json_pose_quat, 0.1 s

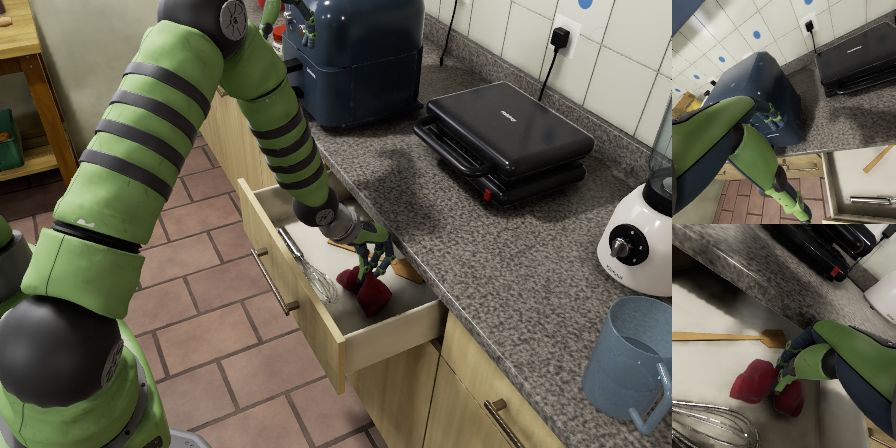R 622 -171 69, 0 -1 -100, 94 -34 1, 4, tips 14 32 146, 23 50 144, 6 52 144. L 699 132 417, 0 0 -100, -100 0 0, 118, tips 15 27 141, 23 -110 144, 6 -110 144. Camera -8 -707 893, 55 54 -64, 70 -71 0
{"right": {"position": [0.622, -0.171, 0.069], "rotation": [0.004, 0.817, 0.576, -0.001], "gripper": 0.004, "thumb": [0.014, 0.032, 0.146], "index": [0.023, 0.050, 0.144], "middle": [0.006, 0.052, 0.144]}, "left": {"position": [0.699, 0.132, 0.417], "rotation": [0.000, 0.707, -0.707, -0.001], "gripper": 0.118, "thumb": [0.015, 0.027, 0.141], "index": [0.023, -0.110, 0.144], "middle": [0.006, -0.110, 0.144]}}

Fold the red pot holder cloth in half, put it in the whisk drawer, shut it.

{"right": {"position": [0.636, -0.176, 0.040], "rotation": [0.051, 0.816, 0.575, 0.037], "gripper": 0.000, "thumb": [0.016, 0.044, 0.145], "index": [0.022, 0.044, 0.141], "middle": [0.006, 0.046, 0.142]}, "left": {"position": [0.699, 0.131, 0.418]}}
